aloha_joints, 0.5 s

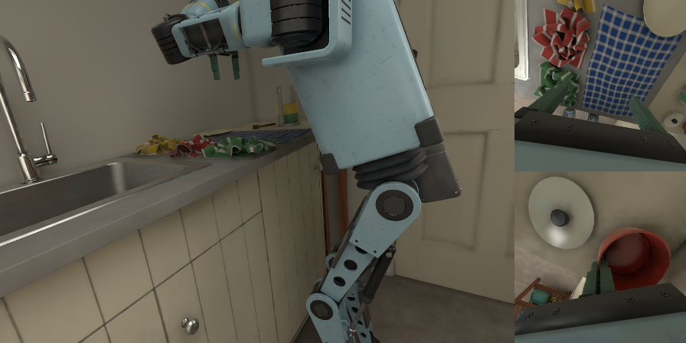R joints -46 56 69 117 79 -97 -43, 201 -596 948, -1 1 -100, 62 -78 -1, 4. L joints 111 -1 -65 83 89 -115 85, 429 -56 1149, 0 0 -100, 0 -100 0, 110. Torso joints 466. Base. Camera -163 771 1064, 51 -82 -26, -86 -50 -12
[1.932, -0.020, -1.134, 1.457, 1.554, -2.010, 1.481, 1.00, -0.807, 0.982, 1.212, 2.047, 1.374, -1.696, -0.754, 0.03, 0.466, 0.000, 0.000, 0.000]

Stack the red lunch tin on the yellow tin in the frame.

[1.932, -0.019, -1.134, 1.458, 1.554, -2.010, 1.481, 1.00, -0.806, 0.984, 1.229, 2.052, 1.383, -1.714, -0.752, 0.00, 0.466, 0.000, 0.000, 0.000]
